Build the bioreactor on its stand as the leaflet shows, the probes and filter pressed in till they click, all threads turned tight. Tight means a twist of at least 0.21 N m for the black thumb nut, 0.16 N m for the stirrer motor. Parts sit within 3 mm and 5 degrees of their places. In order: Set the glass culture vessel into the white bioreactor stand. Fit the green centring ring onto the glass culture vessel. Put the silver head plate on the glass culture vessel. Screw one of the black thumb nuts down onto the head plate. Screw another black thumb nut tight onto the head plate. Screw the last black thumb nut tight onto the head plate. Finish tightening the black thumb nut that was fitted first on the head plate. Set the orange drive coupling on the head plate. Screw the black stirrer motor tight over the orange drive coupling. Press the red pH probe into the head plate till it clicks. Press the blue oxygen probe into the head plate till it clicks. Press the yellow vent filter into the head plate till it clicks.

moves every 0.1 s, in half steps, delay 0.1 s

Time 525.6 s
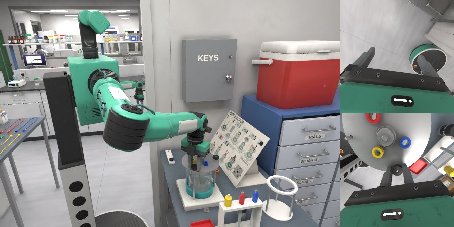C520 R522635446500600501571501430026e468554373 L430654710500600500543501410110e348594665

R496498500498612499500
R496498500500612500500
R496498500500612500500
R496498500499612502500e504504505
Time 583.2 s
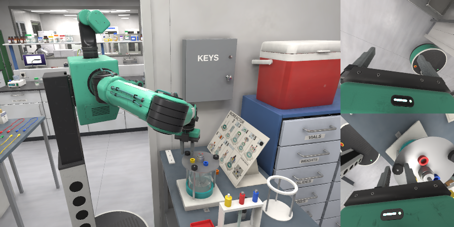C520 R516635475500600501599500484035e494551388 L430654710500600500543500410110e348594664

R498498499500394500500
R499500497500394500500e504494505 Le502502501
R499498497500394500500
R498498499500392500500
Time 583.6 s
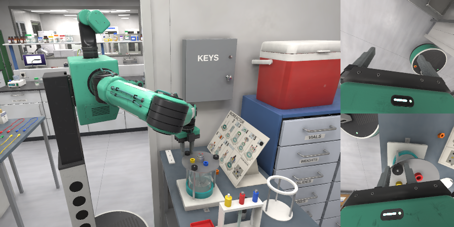C520 R516635475500600501587500550035e494551388 L430654710500600500543500410110e348594664

R496498498498392499500
R498500499498392499500
R499498497500394500500e507496504
R499498497499394502500
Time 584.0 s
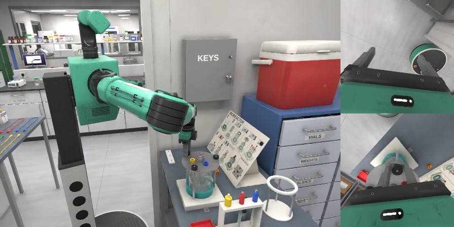C520 R516635475501600501517499598035e494550389 L430654710500600500543500410110e348594665

R499498497500400500500
R498500499500436500500
R498500499500476500500
hold
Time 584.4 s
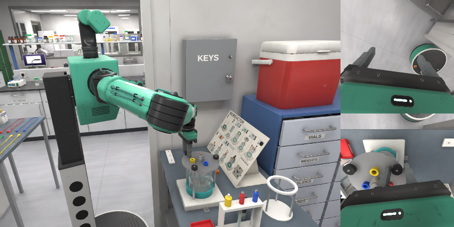C520 R516635475500600501462499592035e494550389 L430654710500600500543500410110e348594664

hold
R498498499500546500480
R498498499500592500500
R497498501501614498500e504498502 Le502502501
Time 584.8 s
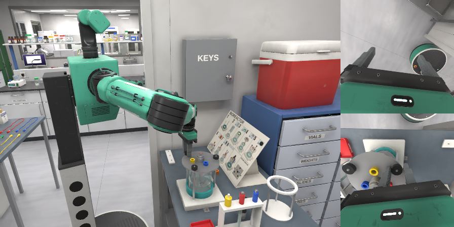C520 R516635475500600500481500598027e494551389 L430654710500600500543501410110e348594664

R497498501501616498500
R498498499503616499500
R496498498503614499500
R496498498503614499500e502500501
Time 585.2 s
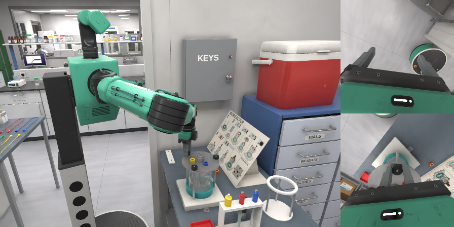C520 R516635475500600500560500580027e494551389 L430654710500600500543500410110e348594665

R496498498503616499500
R496498498501616498500
R496498498501616498500
R496498498501614498500
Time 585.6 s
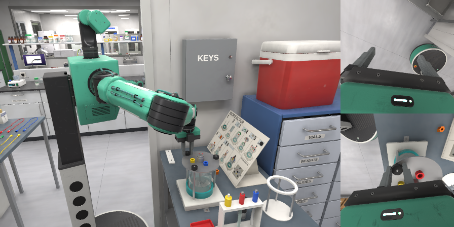C520 R516635475500600500600500510027e494551388 L430654710500600500543501410110e348593665

R496498498501614498500e504498502
R496498498501616498500
R496498498501616498500
R494498499500614500500
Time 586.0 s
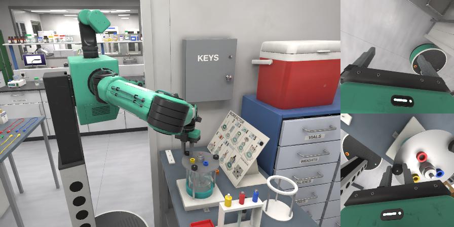C520 R516635475500600501574500433027e494551388 L430654710500600500543501410110e348593665

R494498499500614500500
R494498499502614501500e504498502
R494498499502616501500
R494498499500616500500
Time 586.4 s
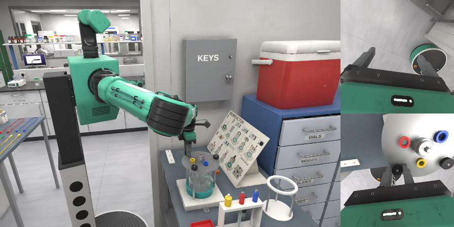C520 R516635475500600500511500401027e494552388 L430654710500600500543501410110e348593665

R494496499501616498500
R496496500503614499500
R496496500502614501500e504498502
R496496500502614501500
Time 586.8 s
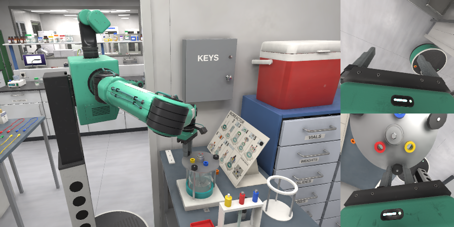C520 R516635475500600500427501432027e494552388 L430654710500600500543501410110e348593665

R496496500502610501500
R496496500500576500500
R496496500500530500510
R496496500500470500508
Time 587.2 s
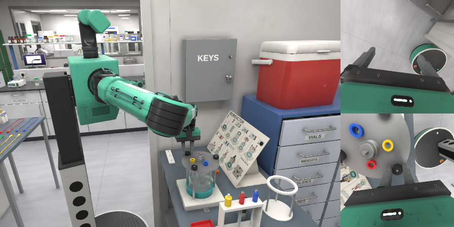C520 R516635475500600500401500487027e494553388 L430654710500600501543501410110e348593665

R496498500500422500500
R498500499500398500500e505496503
R501500498500392500500
R501498498500392500500
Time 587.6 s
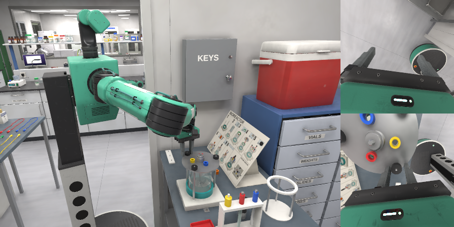C520 R516635475500600500421500439035e494552388 L430654710500600500543500410110e348593665

R496498498500392500500
R496498498500394500500e504496502
R499500497500394500500
R499500497500394500500
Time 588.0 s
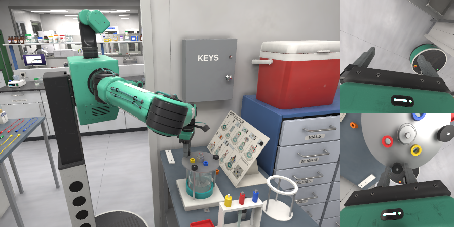C520 R516635475500600501486501401035e494552388 L430654710500600500543500410110e348593665

R498500499500394500500
R498498499500392500500
R498498499500392500500e507494504
R499498497500392500500
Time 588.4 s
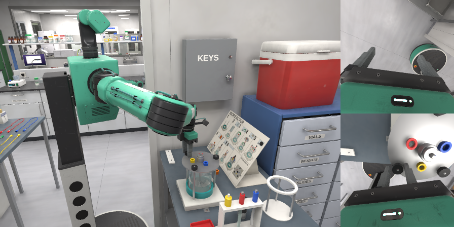C520 R516635475500600501560500420035e494551388 L430654710500600500543500410110e348593665

R498498499500394500500
R496500498500394500500
R498498499500394500500
R499498497500392500500e507494504
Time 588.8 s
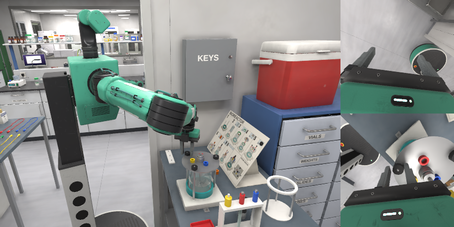C520 R516635475500600501597500475035e494551388 L430654710500600500543500410110e348593665

R499500497500392500500
R500498500500394500500
R498500499498394499500
R499498497498394499500
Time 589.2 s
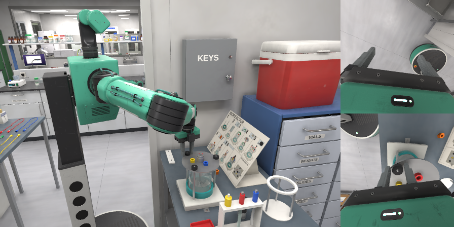C520 R516635475500600501582499557035e494551389 L430654710500600500543500410110e348593665

R499498497500392500500
R498498499499392502500e505494503 Le502502501
R496500498499392502500
R498498499500394500500
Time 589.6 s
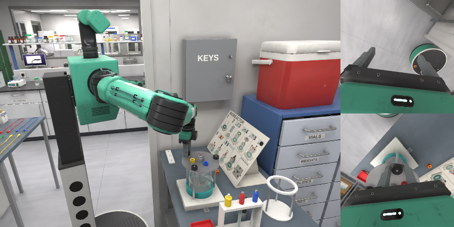C520 R516635475500600501527499596035e494550389 L430654710500600500543500410110e348593665

R499500497500402500500
R499500497500436500500
hold
R498498499
